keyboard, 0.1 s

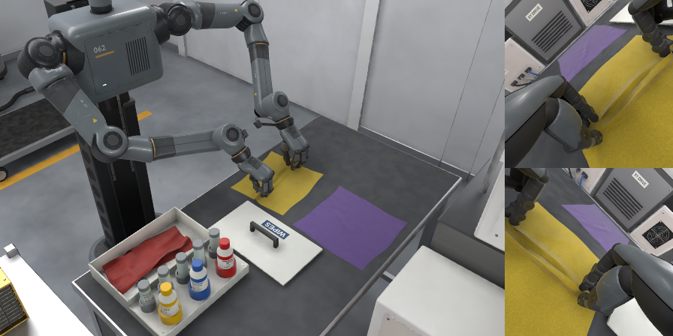R 32 1021 1148, 5 100 -3, 87 -6 -48, 3, tips 17 31 124, 24 48 124, 6 52 125, -13 40 66. L 140 1021 1284, 3 100 -4, -66 5 75, 13, tips 17 -22 124, 24 -52 125, 6 -51 125, -13 -40 67. Base. Camera 1039, 0 63 78, 100 0 0

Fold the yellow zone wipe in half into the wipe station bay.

R> x3 thumb 0 6 -1 index 0 -2 -1 middle 0 -1 -1 ring 0 0 -1 L> x13 thumb 1 -9 -2 index 0 3 -1 middle 0 2 -2
